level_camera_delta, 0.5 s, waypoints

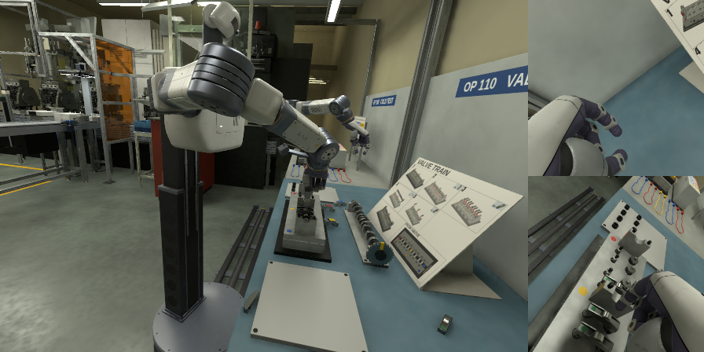R 159 282 731, -1 100 0, 18 0 98, 43, tips 15 7 125, 15 87 125, 7 44 74, -10 40 66, -21 39 59. L 437 167 1084, 0 100 0, -99 0 16, 0, tips 16 -48 121, 21 -80 125, 6 -43 74, -10 -40 66, -22 -39 59. Base. Camera 1270, 2 28 96, 100 -7 0

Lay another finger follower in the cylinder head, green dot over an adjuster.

R469465439499447513503t500498500i500501500m499500499r500500500l500500499 L500500500t500500500i500500500m500500500r500500500l500500500 B500500500
